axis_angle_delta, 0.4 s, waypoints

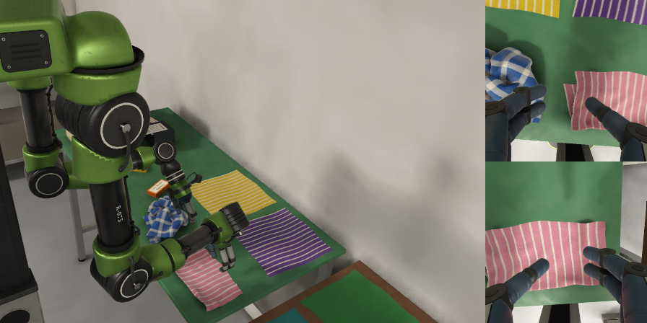R 452 -89 98, 10 0 -100, 1 -100 0, 42, tips 0 -30 145, 12 29 147, -12 29 146. L 454 119 135, 22 0 -98, 1 -100 0, 48, tips 0 33 146, 12 -32 147, -12 -33 147. Base. Camera -150 -887 1071, 54 66 -52, 80 -59 9

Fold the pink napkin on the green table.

right position: 2.7 -3.9 -4.9; rotation: 0.00 1.00 0.00 4.4; gripper: 4.2; thumb: 0.0 0.0 0.0; index: 0.0 0.0 -0.1; middle: 0.0 0.0 0.0
left position: 2.6 -6.0 -8.3; rotation: -0.03 1.00 0.01 10.8; gripper: 4.1; thumb: 0.0 -0.3 0.0; index: 0.0 0.3 0.0; middle: 0.0 0.4 0.0
base: 0.0 0.0 0.0
